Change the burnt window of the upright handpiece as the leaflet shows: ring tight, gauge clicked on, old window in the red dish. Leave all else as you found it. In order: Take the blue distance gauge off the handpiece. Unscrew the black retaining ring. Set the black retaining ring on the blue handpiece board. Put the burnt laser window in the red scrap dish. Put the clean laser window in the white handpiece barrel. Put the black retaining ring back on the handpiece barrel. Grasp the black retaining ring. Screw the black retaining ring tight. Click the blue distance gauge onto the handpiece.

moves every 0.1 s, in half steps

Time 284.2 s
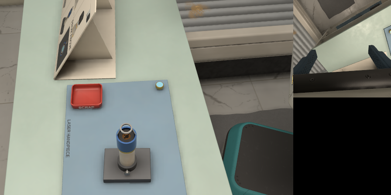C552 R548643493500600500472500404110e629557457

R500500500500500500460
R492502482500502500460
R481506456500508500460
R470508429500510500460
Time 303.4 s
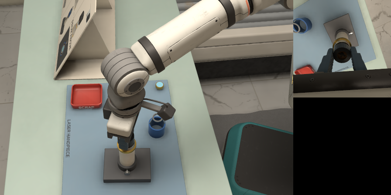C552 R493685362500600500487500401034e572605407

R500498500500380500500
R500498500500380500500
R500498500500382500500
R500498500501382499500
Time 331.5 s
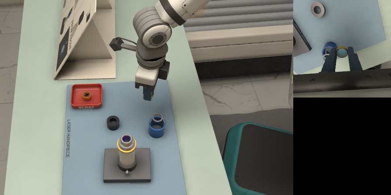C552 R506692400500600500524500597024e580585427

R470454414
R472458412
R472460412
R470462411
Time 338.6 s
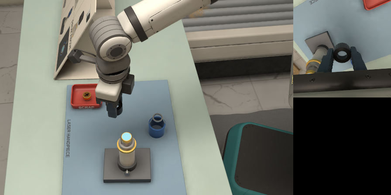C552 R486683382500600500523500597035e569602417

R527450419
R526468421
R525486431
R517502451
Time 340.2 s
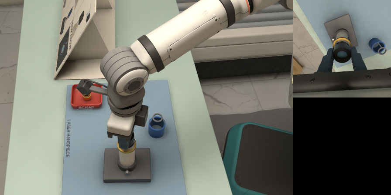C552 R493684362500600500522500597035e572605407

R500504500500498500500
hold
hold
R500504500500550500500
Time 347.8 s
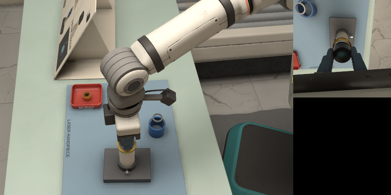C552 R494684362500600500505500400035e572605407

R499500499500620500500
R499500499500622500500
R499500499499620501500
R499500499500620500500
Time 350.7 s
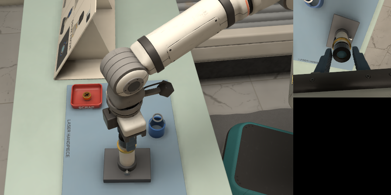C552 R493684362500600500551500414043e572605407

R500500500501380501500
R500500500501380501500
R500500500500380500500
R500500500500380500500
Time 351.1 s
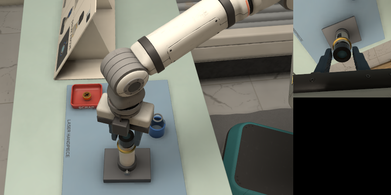C552 R493684362500600500599500487043e572605406

R501500501500382500500
R501498501500382500500
R500498500500380500500
R500500500501380501500
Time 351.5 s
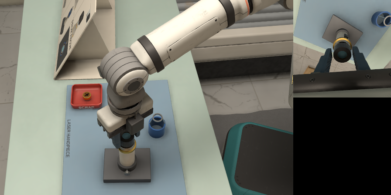C552 R493684362500600500573500569043e572605407

R500500500501382501500
R501498499500390500460
R500498500500430500460
R500500500500474500460
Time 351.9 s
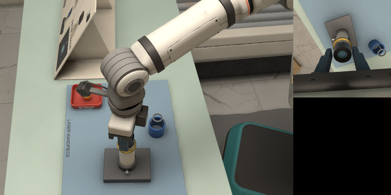C552 R493684362500600500517500599038e572605406

hold
R501500499500500500465
hold
R501500499500510500500
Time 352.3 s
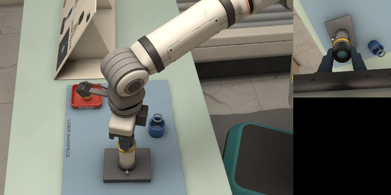C552 R493684362500600500517500599034e572605406

R501500499500550500500
R501500499500594500500
R501500499500616500500
R501500499499620501500
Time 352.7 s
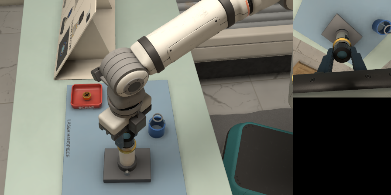C552 R493684362500600500576500565034e572605406

R501500499499620501500
R501500499499620501500
R501500499499620501500
R501500499499620501500
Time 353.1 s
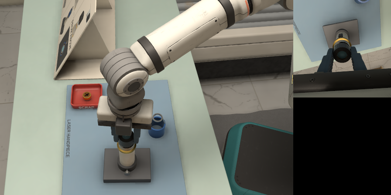C552 R493684362500600500598500482034e572605406

R501500499499620501500
R500500500499622501500
R500500500500622500500
R500500500500620500500
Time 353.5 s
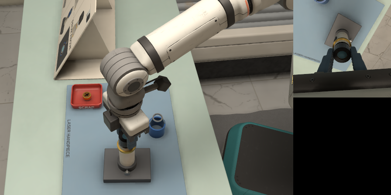C552 R493684362500600500547500412034e572605407

R500500500500618500500
R500500500500620500500
R500500500500620500500
R500500500500620500500
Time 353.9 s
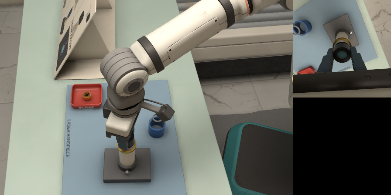C552 R493684362500600500461500408034e572605407

R500500500500620500500
R500500500500618500500
R500500500500618500500
R500500500500620500500
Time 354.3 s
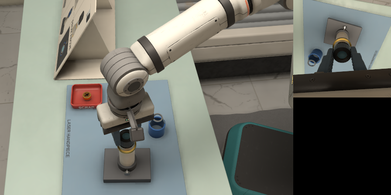C552 R493685362500600500404500473034e572605407

R500500500500620500500
R500500500500612500500
R500500500500570500500
hold
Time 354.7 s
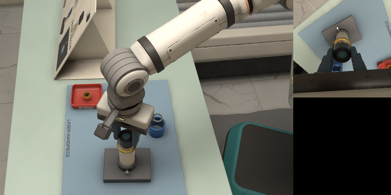C552 R493685362500600500407500536034e572605407

R500500500500504500500
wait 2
R500500500500500500510
R500500500500500500509
hold
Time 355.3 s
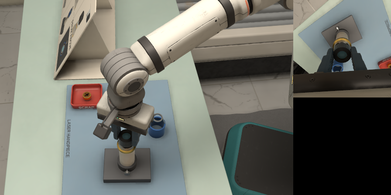C552 R493685362500600500407500537040e572605407

hold
R501500499500492500500
R501498499500450500500
R500498500500406500500
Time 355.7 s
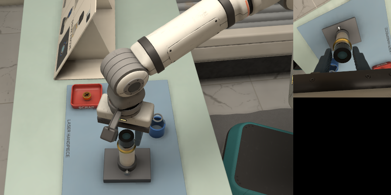C552 R494685362500600500401500512043e572605406

R500500500500386500500
R500500500500380500500
R500500500500380500500
R500500500500380500500
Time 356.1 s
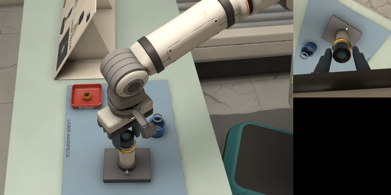C552 R493685362500600500428500431043e572605406

R500500500500380500500
R500500500500382500500
R501498501501382501500
R501498501501380501500
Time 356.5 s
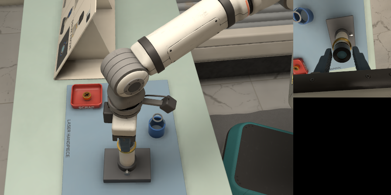C552 R493685362499600500509500400043e572605407

R500498500500380500500
R500500500501382499500
R500500500501382499500
R501500499500380500500
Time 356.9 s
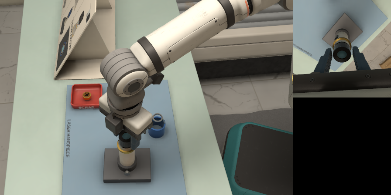C552 R493684362500600500583500444043e572605406

R500500500500380500500
R500500500500380500500
R500500500500380500500
R500500500500382500500
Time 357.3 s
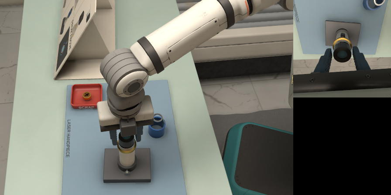C552 R493685362500600500595500531043e572605406

R501498501500382500500
R500500500500380500500
R500500500500380500500
R500500500500388500460
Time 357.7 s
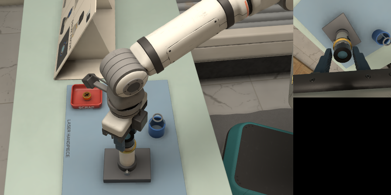C552 R493685362500600500536500593043e572606406

R500498500500430500460
R500498500500476500460
R500500500500496500462
hold
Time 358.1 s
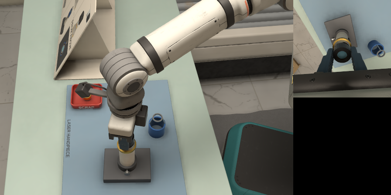C552 R493684362500600500516500599035e572606406

hold
R501500499499510501500
R501500499499552501500
R501500499500594500500
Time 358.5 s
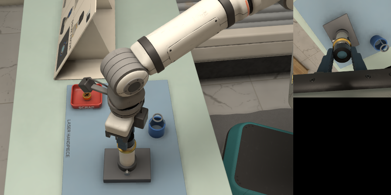C552 R493685362500600500541500591035e572605407

R501500499500616500500
R501500499500620500500
R501500499499620501500
R501500499499620501500
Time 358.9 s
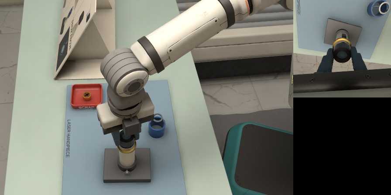C552 R493685362500600500597500526035e572605407

R500500497500620500500
R500500497500620500500
R500500497499620501500
R500500497499620501500
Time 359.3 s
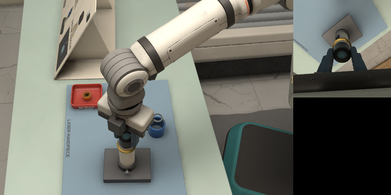C552 R493685362500600500581500441035e572605406

R500500497499620501500
R499500499500620500500
R499500499500620500500
R499500499499620501500
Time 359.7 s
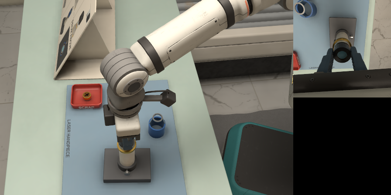C552 R494685362500600500504500400035e572606406

R499500499499620501500
R499500499500620500500
R500500500500618500500
R500500500500618500500
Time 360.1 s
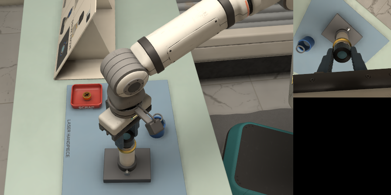C552 R493685362500600500425500434035e572605406

R500500500500620500500
R500500500500620500500
R500500500500620500500
R500500500500612500500
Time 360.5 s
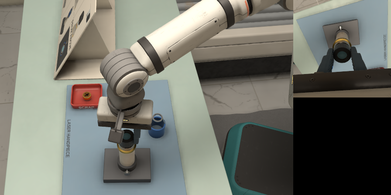C552 R493685362500600500401500516035e572606406

R500500500500572500500
hold
R500500500500506500500
hold
R500500500500502500515
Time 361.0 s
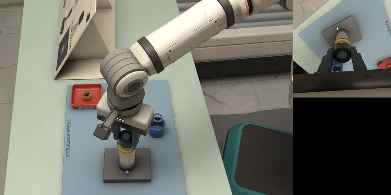C552 R493685362500600500407500536035e572606406

hold
hold
hold
R500494500
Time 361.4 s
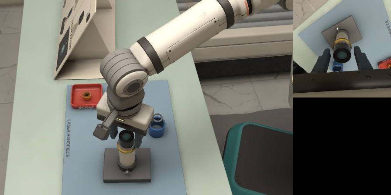C552 R493685362500600500407500537050e572606406

R501472501500492500500
R506452508500484500516
R524456536500482500500
R544478564500482500500
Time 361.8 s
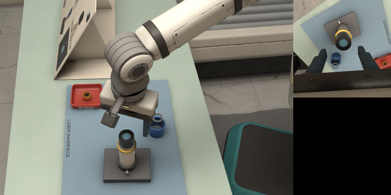C552 R497677367500600500404500526066e575600409

R556504581500480500500
R556526581500480500500
R552548574500480500500
R546560566500480500500
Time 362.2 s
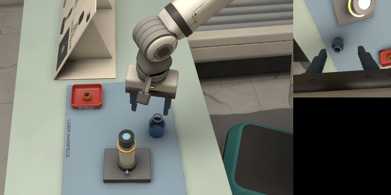C552 R508685384500600499401500511066e583585418

R534566549501482499500
R523564531501482499500
R512552516500480500500
R505534507500482500500
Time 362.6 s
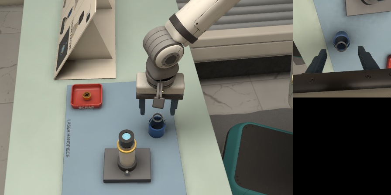C552 R512697390500600499400500497066e582585421

R501516501500490500500
R500506500
hold
hold
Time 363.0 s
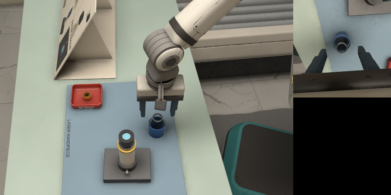C552 R512698390500600499400500494066e581586420

R501524499501500501492
R501548499
R501562499
R500562500
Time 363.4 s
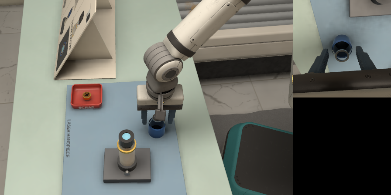C552 R513709390500600500400500494058e578590419

R500552500
R500538500
R500520500
hold
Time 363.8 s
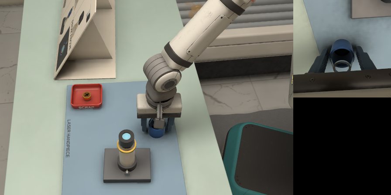C552 R512716390499600500400499494058e575594417

hold
R503498500500500500460
R501500501500500500460
R500500500500500500460
R500500500500500500460
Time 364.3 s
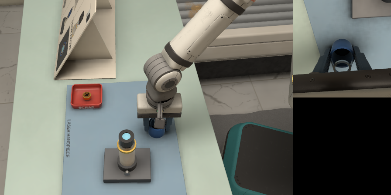C552 R513716390499600500400499494046e575594417

R500498500500500500490
R500498500500500500490
R500500500500500500490
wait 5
R500472500
R500440497
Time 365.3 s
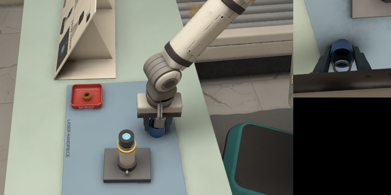C552 R512714390500600500400500494046e576593418

R495414493
R491404486
R483400477
R479402470
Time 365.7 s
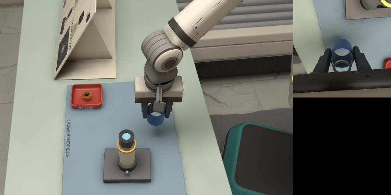C552 R511694387499600500400499494046e582586419

R471410458
R463420448
R457432437
R453446430
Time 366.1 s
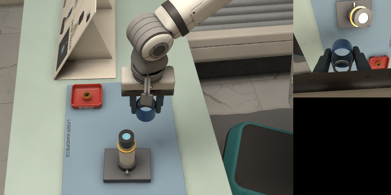C552 R503676376500600500400500494046e581588416

R451468429
R454490437
R469510456
R483518477
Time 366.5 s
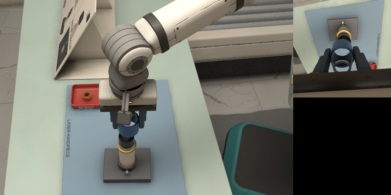C552 R494672363500600501400500494046e574601408

R494512492
hold
hold
hold
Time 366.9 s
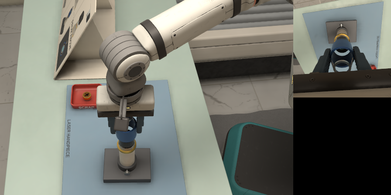C552 R494674362500600500400500494046e573603407

R501516501
R500532503
R500540503
R500538500
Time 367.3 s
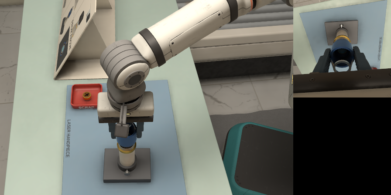C552 R494681362500600500400500494046e573604407

R500530500
R501524499
R501522501
R500522500
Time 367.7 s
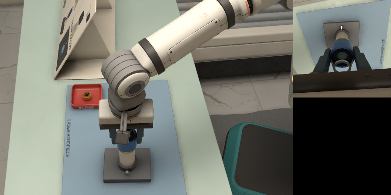C552 R494686362499600500400499494046e572605406

R500520500
R500528500
R500528500
hold
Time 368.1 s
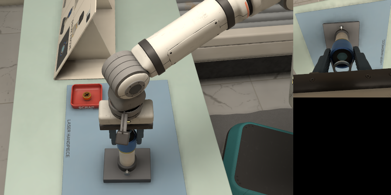C552 R493687362499600500400499494046e572606406

hold
R500516500
R500508500
R500500500
R501494501
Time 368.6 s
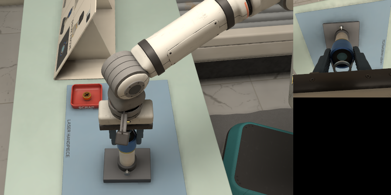C552 R493687362499600500400499494046e572606406

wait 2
R501496501
R501500501
hold
R501502501501500499520
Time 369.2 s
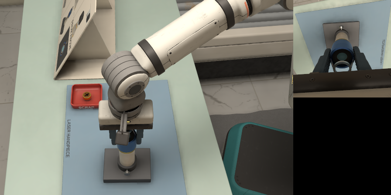C552 R493687362499600500400499494046e572605406

hold
hold
hold
hold
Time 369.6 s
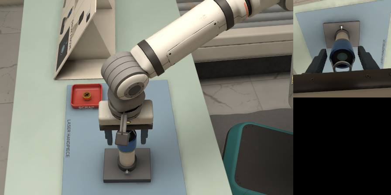C552 R494687362500600500400500494066e572606406

hold
R501494499
R501474499
R500450500
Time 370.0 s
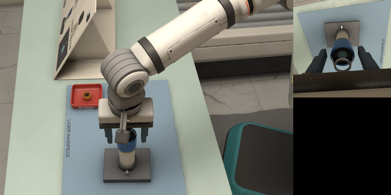C552 R494683362500600500400500494066e572605406

R500426500
R501410501
R510404507
R522410512
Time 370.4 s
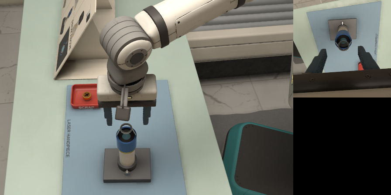C552 R495664363500600500400500494066e575600408

R533426517
R541446521
R534468520
R525482514
